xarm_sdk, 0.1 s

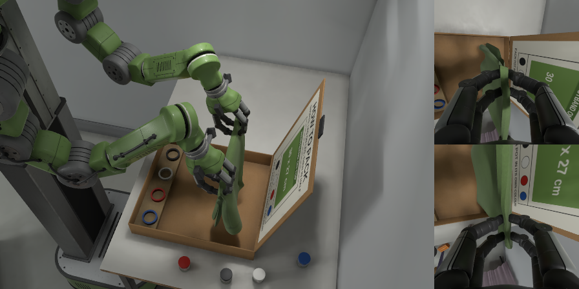R 526 -115 297, 40 -1 -92, 92 0 40, 3, tips 17 -9 146, 18 10 145, -18 11 145, -18 -8 145. L 527 85 297, 40 -1 -92, 92 -1 40, 3, tips 19 5 146, 18 -14 146, -18 -11 146, -18 9 145. Base. Camera 640 -656 1220, -14 58 -80, 97 23 0
right.set_servo_cartesian([526.1, -115.4, 296.7, 156.3, 0.4, 89.8])
right.set_gripper_position(20)
right.move_thumb(17.2, -9.2, 145.9)
right.move_index(18.4, 9.7, 145.1)
right.move_middle(-18.4, 11.1, 144.9)
right.move_ring(-18.4, -8.4, 145.3)
left.set_servo_cartesian([527.0, 84.5, 296.6, 156.3, 0.1, 89.5])
left.set_gripper_position(21)
left.move_thumb(18.7, 5.4, 145.8)
left.move_index(18.4, -13.8, 145.9)
left.move_middle(-18.4, -10.7, 145.6)
left.move_ring(-18.4, 9.3, 145.3)
base.move(0.0, 0.0, 0.0)

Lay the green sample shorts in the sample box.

right.set_servo_cartesian([537.5, -115.0, 287.9, 156.5, -0.2, 89.3])
right.set_gripper_position(0)
right.move_thumb(18.5, 18.0, 129.6)
right.move_index(18.4, -27.4, 120.0)
right.move_middle(-18.4, -24.6, 121.5)
right.move_ring(-18.4, 27.7, 120.0)
left.set_servo_cartesian([539.5, 85.1, 288.9, 156.3, 0.1, 89.5])
left.set_gripper_position(0)
left.move_thumb(18.4, -21.4, 128.5)
left.move_index(18.4, 25.0, 120.5)
left.move_middle(-18.4, 27.1, 120.7)
left.move_ring(-18.4, -27.4, 120.2)
base.move(0.0, -0.1, 0.0)
